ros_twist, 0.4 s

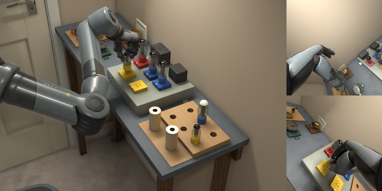R 554 22 120, 3 0 -100, 90 43 3, 19, tips 17 29 123, 25 64 124, 6 65 125, -14 43 56. L 576 230 398, 0 0 -100, -100 0 0, 96, tips 17 13 122, 29 -106 123, 6 -107 125, -18 -107 121. Camera 171 -1111 898, 29 72 -63, 93 -37 0

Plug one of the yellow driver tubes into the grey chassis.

right_twist: {linear: {x: -0.001, y: 0.001, z: -0.021}, angular: {x: 0.00, y: 0.00, z: 0.00}}
right_gripper: {position: 0.004}
right_thumb: {thumb_x: 0.000, thumb_y: 0.000, thumb_z: 0.000}
right_index: {index_x: 0.000, index_y: 0.000, index_z: 0.000}
right_middle: {middle_x: 0.000, middle_y: 0.000, middle_z: 0.000}
right_ring: {ring_x: 0.000, ring_y: 0.000, ring_z: 0.000}
left_twist: {linear: {x: 0.000, y: 0.000, z: 0.000}, angular: {x: 0.00, y: 0.00, z: 0.00}}
left_gripper: {position: 0.096}
left_thumb: {thumb_x: 0.000, thumb_y: 0.000, thumb_z: 0.000}
left_index: {index_x: 0.000, index_y: 0.000, index_z: 0.000}
left_middle: {middle_x: 0.000, middle_y: 0.000, middle_z: 0.000}
left_ring: {ring_x: 0.000, ring_y: 0.000, ring_z: 0.000}
